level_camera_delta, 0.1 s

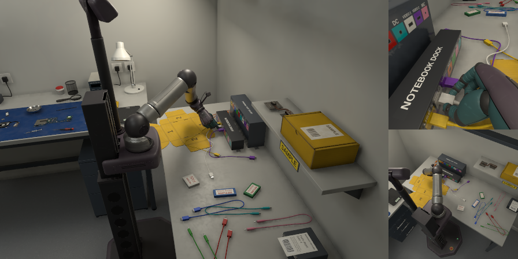R 112 934 1531, 63 77 10, 14 2 -99, 6, tips 16 32 124, 15 61 125, 6 45 63, -10 43 56, -22 42 51. Base. Camera 1819, -2 53 85, 100 4 0

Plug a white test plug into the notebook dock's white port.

R505501500501500498494t508532486i507469485m500500500r500500500l500500500 B500500500
